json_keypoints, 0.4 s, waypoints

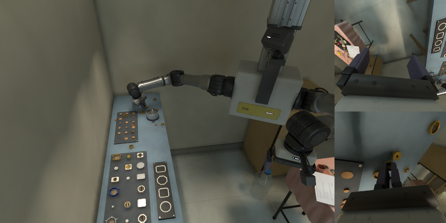R -11 -759 45, -32 23 -92, -84 39 38, 9. L 580 61 386, 0 0 -100, 0 -100 0, 94. Camera 1078 -129 914, -74 -30 -60, -36 93 -1
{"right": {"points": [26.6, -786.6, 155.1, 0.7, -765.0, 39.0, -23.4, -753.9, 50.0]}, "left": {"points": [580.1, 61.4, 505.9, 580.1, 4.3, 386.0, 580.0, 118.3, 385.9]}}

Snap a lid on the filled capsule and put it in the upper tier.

{"right": {"points": [29.5, -753.6, 165.8, 29.0, -750.3, 45.1, 4.3, -740.0, 48.5]}, "left": {"points": [580.1, 61.6, 506.0, 580.2, 4.6, 386.0, 579.9, 118.6, 386.0]}}
